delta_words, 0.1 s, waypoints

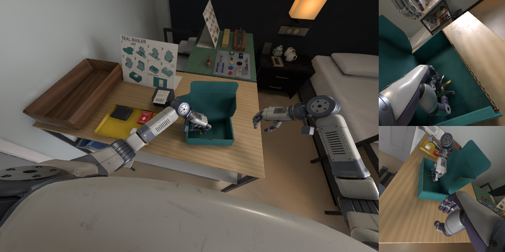R 340 515 319, 0 100 -1, -85 0 52, 31, tips 15 24 124, 21 70 125, 4 70 126, -12 70 122, -27 72 109. L 60 652 386, -1 100 0, -100 -1 -5, 27, tips 16 -18 107, 17 -75 107, 6 -45 63, -10 -43 56, -22 -42 51. Base. Head 11 57. Camera 1542, 0 84 54, 100 0 0

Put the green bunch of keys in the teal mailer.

R down 1 tipaway 0 open 1t500500500m500500499r500500500l500500500 L down 9 near 1 ccw 1 close 15t500494498i500505499m500500501r500500500l501500500 B500500500 E499500
